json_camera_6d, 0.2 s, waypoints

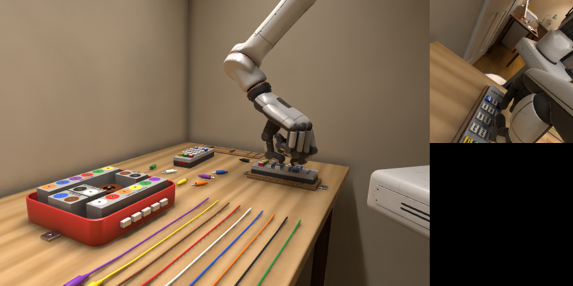R 190 59 838, -3 98 22, 87 14 -48, 2, tips 24 49 154, 25 84 157, 9 62 105, -14 57 94, -31 56 84. Base. Camera 281, 3 -98 -21
{"arm": {"position": [0.190, 0.059, 0.838], "rotation": [0.494, -0.175, 0.852, 0.869, 0.136, -0.477], "gripper": 0.002, "thumb": [0.024, 0.049, 0.154], "index": [0.025, 0.084, 0.157], "middle": [0.009, 0.062, 0.105], "ring": [-0.014, 0.057, 0.094], "little": [-0.031, 0.056, 0.084]}, "base": [0.000, 0.000, 0.000]}

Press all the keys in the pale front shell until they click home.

{"arm": {"position": [0.180, 0.072, 0.846], "rotation": [0.495, -0.174, 0.852, 0.869, 0.135, -0.477], "gripper": 0.002, "thumb": [0.024, 0.049, 0.154], "index": [0.025, 0.085, 0.157], "middle": [0.009, 0.061, 0.104], "ring": [-0.014, 0.057, 0.094], "little": [-0.030, 0.056, 0.084]}, "base": [0.000, 0.000, 0.000]}
